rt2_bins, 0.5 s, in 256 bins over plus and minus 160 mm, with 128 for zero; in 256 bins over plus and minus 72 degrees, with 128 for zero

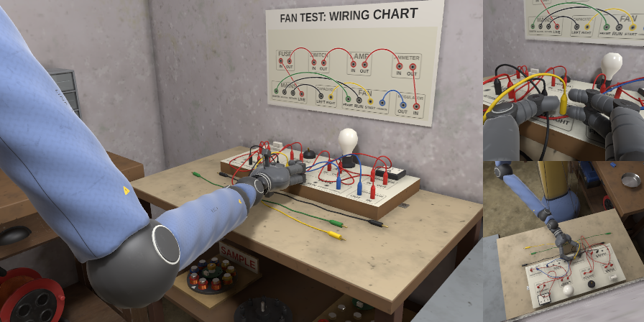R 938 -277 65, 98 17 -8, 17 -98 4, 12, tips 0 -18 158, 15 17 160, -15 17 160. Base. Camera -93 -909 496, 75 58 -32, 60 -80 -4

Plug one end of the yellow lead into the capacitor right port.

0 129 127 129 130 132 137 229 128 128 128 128 128 128 128 129 128 128 128 128
